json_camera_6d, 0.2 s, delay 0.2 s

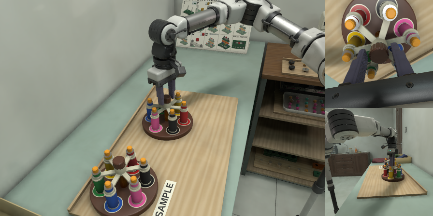R 14 -34 825, 5 81 58, -70 45 -56, 41. Base. Camera 576, -5 -81 -58
{"arm": {"position": [0.014, -0.034, 0.825], "rotation": [0.715, 0.375, -0.590, -0.697, 0.447, -0.561], "gripper": 0.041}, "base": [0.000, 0.000, 0.000]}

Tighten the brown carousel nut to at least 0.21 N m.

{"arm": {"position": [0.013, -0.034, 0.825], "rotation": [0.979, -0.156, 0.130, 0.196, 0.558, -0.806], "gripper": 0.041}, "base": [0.000, 0.000, 0.000]}
